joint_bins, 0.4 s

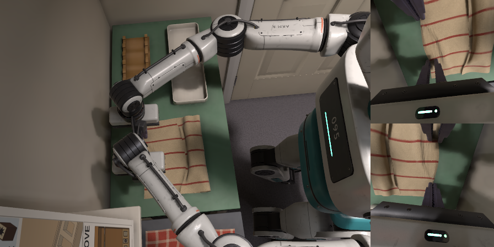R joints 83 8 -84 49 81 -90 -56, 601 -88 793, 1 0 -100, 99 11 0, 2. L joints 88 6 -93 54 90 -86 -36, 575 45 793, 0 0 -100, -99 -10 0, 14. Torso joints 264. Base. Camera 426 236 1674, 4 -38 -92, -100 -4 -3

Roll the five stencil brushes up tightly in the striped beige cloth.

128 130 128 133 128 128 131 5 128 129 128 130 128 128 128 0 128 128 128 128
